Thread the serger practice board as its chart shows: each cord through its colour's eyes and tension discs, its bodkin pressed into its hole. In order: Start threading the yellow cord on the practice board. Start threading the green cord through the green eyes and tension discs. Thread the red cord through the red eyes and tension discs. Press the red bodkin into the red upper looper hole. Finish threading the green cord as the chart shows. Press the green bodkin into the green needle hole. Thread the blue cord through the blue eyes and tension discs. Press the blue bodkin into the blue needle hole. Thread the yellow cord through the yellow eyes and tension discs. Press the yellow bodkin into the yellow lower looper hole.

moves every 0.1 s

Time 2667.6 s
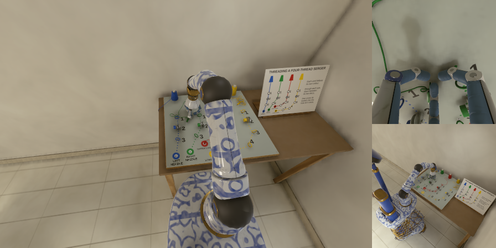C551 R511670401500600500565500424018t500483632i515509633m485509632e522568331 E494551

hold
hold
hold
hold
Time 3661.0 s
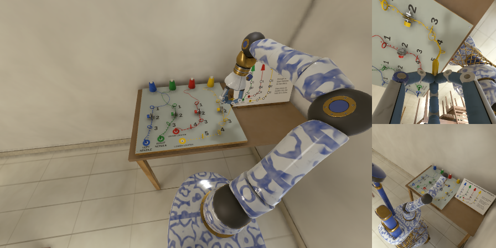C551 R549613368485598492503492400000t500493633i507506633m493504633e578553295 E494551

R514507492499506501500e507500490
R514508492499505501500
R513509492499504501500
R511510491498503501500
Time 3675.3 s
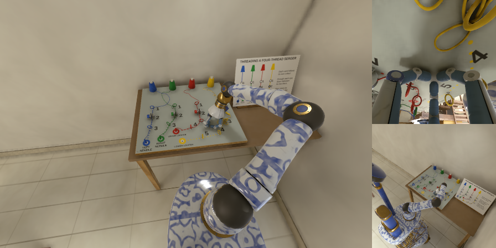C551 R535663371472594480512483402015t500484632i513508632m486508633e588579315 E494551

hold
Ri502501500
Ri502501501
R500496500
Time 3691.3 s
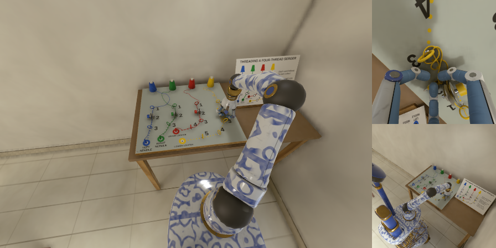C551 R563662392500600501442500581016t500483632i514508633m487507630e566563320 E494551

Rm496504506
Rm495504506
Rm495505507
Rm494505507
hold
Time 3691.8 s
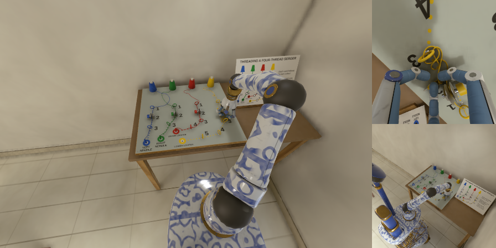C551 R563662392500600501442499581016t500483632i514508633m487507631e566563320 E494551

Rm493506507
Rm493506507
R500504500
Rm492506508
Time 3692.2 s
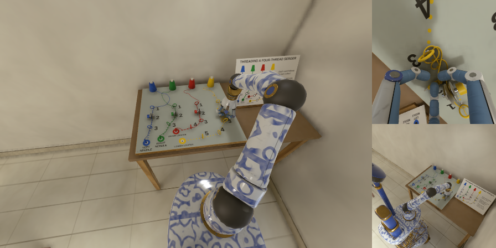C551 R563662393500600501442499581018t500483632i514508633m486509632e566563319 E494551

R500504499
hold
R500504499m492504506
R500504500
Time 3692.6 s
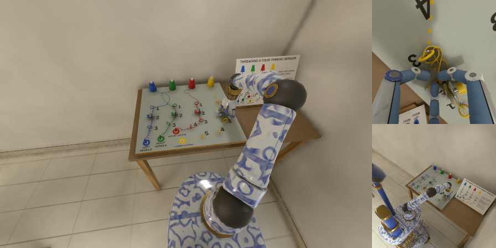C551 R563662392500600501441499581018t500483632i514508633m486510633e566563319 E494551

hold
R500503500m492503506
hold
hold
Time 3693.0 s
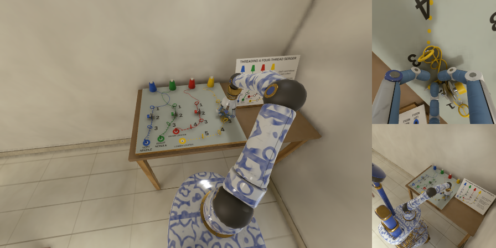C551 R563661392500600501441499581018t500483632i514508633m485510634e566563319 E494551

Rm492502505
R500503499
Rm492502504
R501502500m493502504
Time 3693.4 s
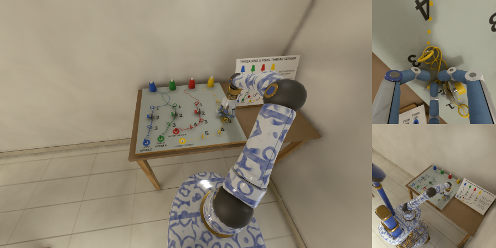C551 R563661392500600501441500581019t500483632i514508633m484509634e566563319 E494551

hold
R501502500m494501503
hold
Rm495501502
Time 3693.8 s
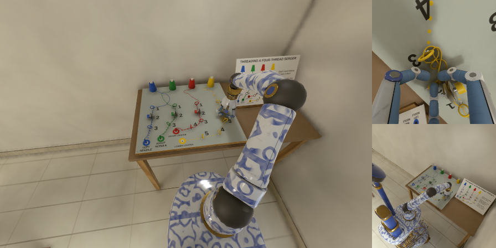C551 R563661392500600501441500581019t500483632i514508633m483509634e566563319 E494551

R500501500
Rm496501502
Rm498500502
R501500499m499500501
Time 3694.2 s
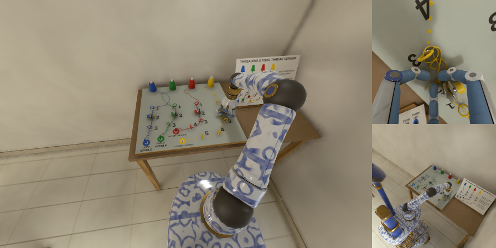C551 R563661392500600500441500581020t500483632i514508633m482509635e566563319 E494551

Rm500500501
R500500500
Rm501499500
R500499500m501499499
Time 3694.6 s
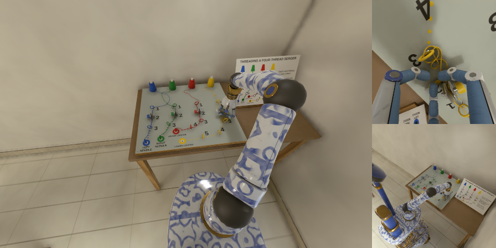C551 R563661392500600500441500581020t500483632i514508633m482509635e566563319 E494551

Rm502499499
Rm502500498
Rm502500498
R500499500t500498500i502501500m500501499
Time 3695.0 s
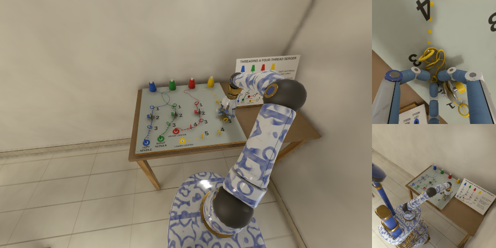C551 R563661392500600500441500581019t500483632i514508633m484509633e566563319 E494551

R500496500
R500493500
R500492500
R500493500
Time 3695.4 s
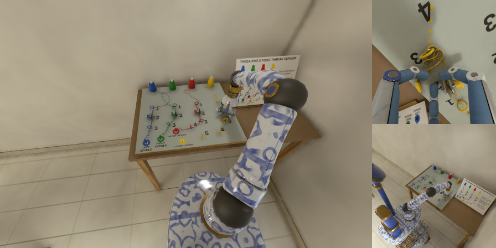C551 R563658392500600500441500581022t500481633i516509633m484509633e566562318 E494551

R500493500
R500493500
R500495500
hold
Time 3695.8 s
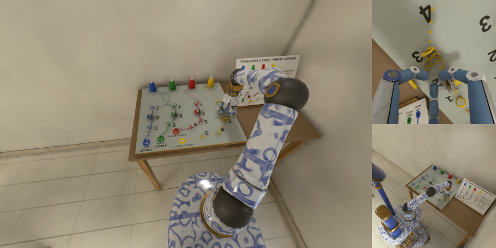C551 R563656392500600500442500581022t500481633i516509633m484509633e565561317 E494551

hold
hold
hold
hold
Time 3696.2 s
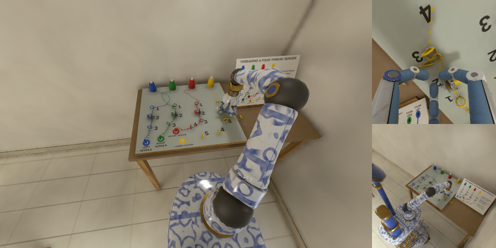C551 R563656392500600500442500581022t500481633i516509633m484509633e565561317 E494551

hold
hold
hold
hold
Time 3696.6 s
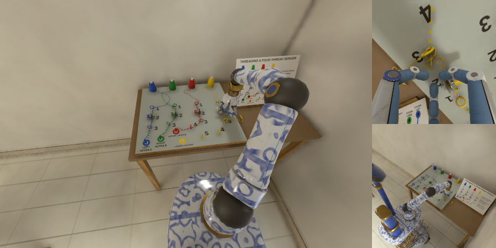C551 R563656392500600500442500581022t500481633i516509633m484509633e565561318 E494551

hold
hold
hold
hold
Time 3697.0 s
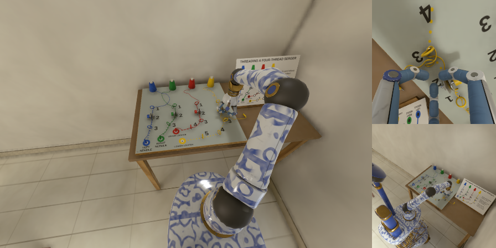C551 R563656392500600500441500581022t500481633i516509633m484509633e565561318 E494551

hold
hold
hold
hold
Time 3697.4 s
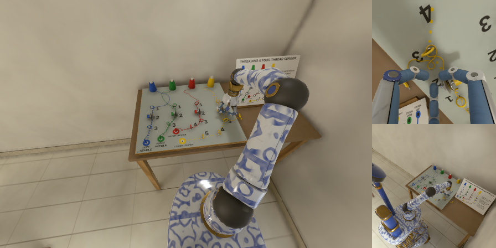C551 R563656392500600500441500581022t500481633i516509633m484509633e565561318 E494551

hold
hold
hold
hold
